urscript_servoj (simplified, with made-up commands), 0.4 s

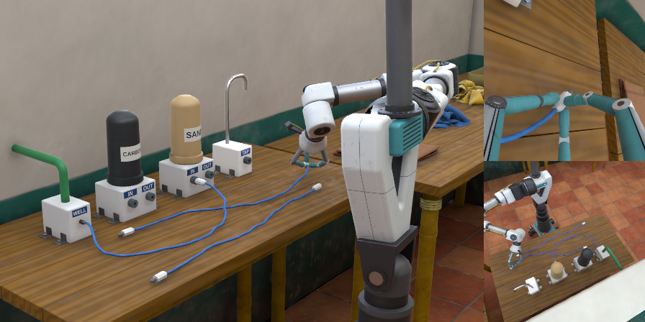R joints 120 86 -122 127 -141 89 -20, 483 -527 52, 43 -60 -67, -52 -77 36, 10, tips 0 -14 198, 5 3 196, -13 7 198. Torso joints 290. Camera -509 1386 758, 51 -80 -31, -84 -54 0
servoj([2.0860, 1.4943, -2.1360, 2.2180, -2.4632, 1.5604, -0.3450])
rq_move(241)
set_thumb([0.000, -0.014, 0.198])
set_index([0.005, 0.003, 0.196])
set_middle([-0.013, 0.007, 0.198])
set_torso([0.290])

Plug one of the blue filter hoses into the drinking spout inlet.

servoj([2.0869, 1.6327, -2.0968, 2.3386, -2.5050, 1.3549, -0.6349])
rq_move(255)
set_thumb([-0.001, 0.000, 0.193])
set_index([0.000, 0.000, 0.194])
set_middle([0.002, -0.009, 0.190])
